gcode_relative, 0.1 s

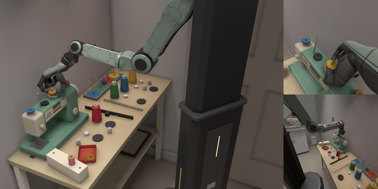R 487 488 243, -20 17 -97, 49 87 5, 19, tips 23 30 128, 23 82 130, 8 54 76, -14 52 67. Base. Camera -918 764 1102, 74 -41 -54, -48 -88 0

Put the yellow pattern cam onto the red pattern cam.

G91 G1 X0.0 Y0.0 Z0.0 A0.0 B0.0 C0.0 S20.1
M100 (thumb) 0.0 -1.5 0.5
M100 (index) 0.0 1.5 0.5
